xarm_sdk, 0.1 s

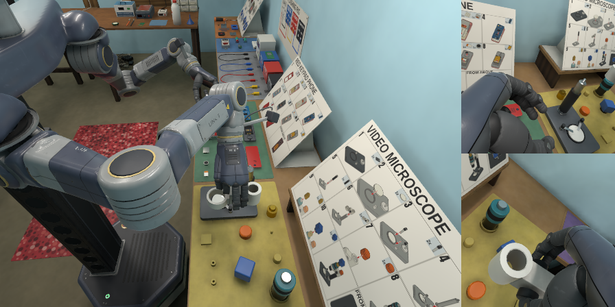R 506 -192 220, 0 0 -100, 2 -100 0, 48, tips 15 15 124, 24 78 125, 6 78 125, -10 42 56, -22 41 52. L 425 172 248, -10 -81 -58, -99 12 0, 30, tips 15 -24 124, 24 -69 126, 6 -69 125, -10 -40 66, -22 -39 60. Base. Camera 461 -567 739, 5 70 -71, 100 -6 1
right.set_servo_cartesian([505.7, -192.3, 219.9, 179.7, 0.0, 1.2])
right.set_gripper_position(425)
right.move_thumb(15.3, 15.3, 124.4)
right.move_index(23.5, 78.4, 125.2)
right.move_middle(6.1, 78.3, 125.0)
right.move_ring(-9.6, 42.0, 56.3)
right.move_little(-21.6, 41.0, 51.6)
left.set_servo_cartesian([424.9, 171.6, 248.2, -179.5, -54.9, -97.4])
left.set_gripper_position(263)
left.move_thumb(15.1, -24.4, 124.5)
left.move_index(23.6, -69.5, 125.6)
left.move_middle(6.0, -68.8, 125.3)
left.move_ring(-9.6, -40.4, 66.3)
left.move_little(-21.5, -39.0, 60.1)
base.move(0.0, 0.0, 0.0)

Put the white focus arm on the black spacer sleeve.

right.set_servo_cartesian([509.2, -141.2, 235.7, 179.9, 0.1, 1.1])
right.set_gripper_position(297)
right.move_thumb(17.5, 46.5, 116.3)
right.move_index(22.6, 61.5, 122.2)
right.move_middle(6.2, 63.0, 121.0)
right.move_ring(-9.7, 42.2, 55.9)
right.move_little(-21.2, 41.0, 51.6)
left.set_servo_cartesian([424.7, 171.8, 248.4, -179.5, -54.9, -97.5])
left.set_gripper_position(266)
left.move_thumb(15.2, -24.3, 124.5)
left.move_index(23.6, -69.6, 125.6)
left.move_middle(5.9, -68.9, 125.4)
left.move_ring(-9.6, -40.7, 66.4)
left.move_little(-21.4, -39.0, 60.1)
